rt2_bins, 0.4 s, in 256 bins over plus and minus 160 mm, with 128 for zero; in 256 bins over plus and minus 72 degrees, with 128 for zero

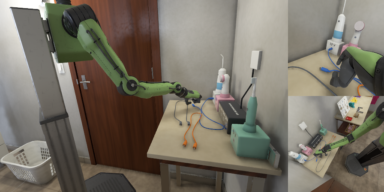R 658 -296 38, 44 19 -88, 78 -57 27, 14, tips 17 26 107, 17 67 108, 7 44 74, -10 40 66. Base. Camera -115 -851 373, 54 79 -27, 81 -58 -9

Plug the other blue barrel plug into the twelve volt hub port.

0 147 141 113 135 142 124 216 128 128 128 128 128 128 128 128 128 128 128 128 128 128 128
